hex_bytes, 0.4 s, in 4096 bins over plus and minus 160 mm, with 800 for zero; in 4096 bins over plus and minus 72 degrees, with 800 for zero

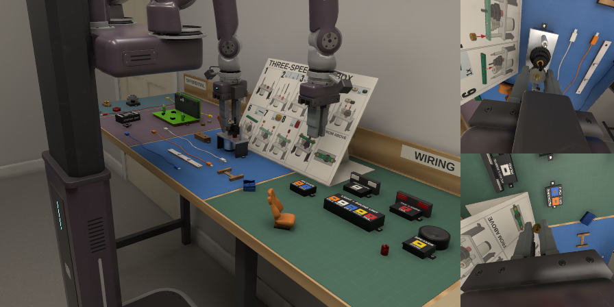R 217 321 992, -1 100 0, -81 -1 -58, 15. L 3 366 1229, 1 100 0, -81 1 -58, 30. Base. Camera 464, 0 36 93, 100 -1 0

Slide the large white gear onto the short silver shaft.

800800800800800800FFF7F980580980080080084D800800800
